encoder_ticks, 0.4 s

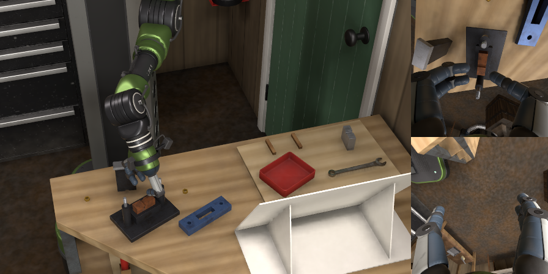R joints -2 55 20 1 -115 2, 661 -198 184, 0 0 -100, 100 0 0, 126, tips 0 -75 146, 12 74 147, -12 74 147. L joints -6 12 80 -27 -70 -126, 572 208 101, -7 -7 -100, 72 69 -10, 31, tips 0 25 129, 12 -24 131, -12 -24 131. Torso joints 828. Base. Camera 1667 448 1285, -74 -6 -67, -8 100 0
2025,2671,2277,2064,741,2072,126,0,-75,146,12,74,147,-12,74,147,1981,2181,2956,1737,1254,615,31,0,25,129,12,-24,131,-12,-24,131,828,0,0,2048

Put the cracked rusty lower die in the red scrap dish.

2025,2671,2278,2064,740,2072,126,0,-75,146,12,74,147,-12,74,147,1980,2197,2839,1715,1344,668,22,0,20,129,12,-19,131,-12,-19,131,828,0,0,2048
